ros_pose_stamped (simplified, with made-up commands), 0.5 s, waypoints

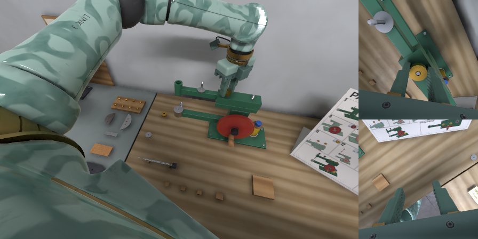R 428 -337 323, 20 1 -98, 0 -100 -1, 49. L 545 152 238, 1 0 -100, 92 -39 0, 29. Base. Head 36 52. Camera 115 44 602, 50 36 -79, 59 -81 0
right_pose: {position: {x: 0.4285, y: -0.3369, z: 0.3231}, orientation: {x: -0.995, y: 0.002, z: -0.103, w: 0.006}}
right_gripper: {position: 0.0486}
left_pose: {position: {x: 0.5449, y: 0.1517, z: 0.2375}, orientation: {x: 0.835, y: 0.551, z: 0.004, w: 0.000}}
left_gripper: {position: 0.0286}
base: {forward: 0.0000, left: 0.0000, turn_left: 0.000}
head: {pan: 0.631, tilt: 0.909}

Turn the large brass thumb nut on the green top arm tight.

right_pose: {position: {x: 0.4284, y: -0.3368, z: 0.3231}, orientation: {x: -0.995, y: 0.002, z: -0.103, w: 0.006}}
left_pose: {position: {x: 0.5444, y: 0.1515, z: 0.2369}, orientation: {x: 0.975, y: 0.220, z: 0.003, w: -0.003}}
left_gripper: {position: 0.0000}
base: {forward: -0.0001, left: 0.0001, turn_left: 0.000}
